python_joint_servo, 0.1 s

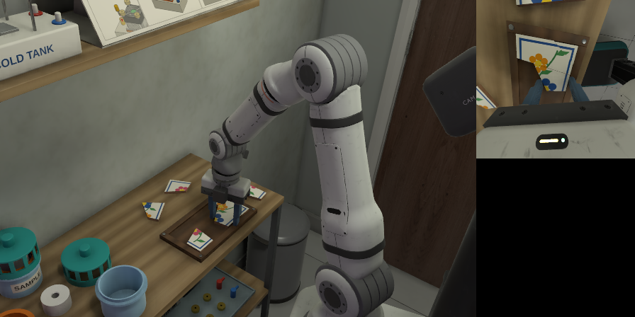R joints 30 15 128 0 37 59, 403 -197 845, 0 0 -100, -100 -1 0, 53. Torso joints 393. Camera 61 656 1643, 29 -78 -56, -93 -37 5
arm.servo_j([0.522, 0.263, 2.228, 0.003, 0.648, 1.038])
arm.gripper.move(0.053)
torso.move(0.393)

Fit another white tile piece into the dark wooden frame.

arm.servo_j([0.522, 0.265, 2.229, 0.003, 0.645, 1.038])
arm.gripper.move(0.068)
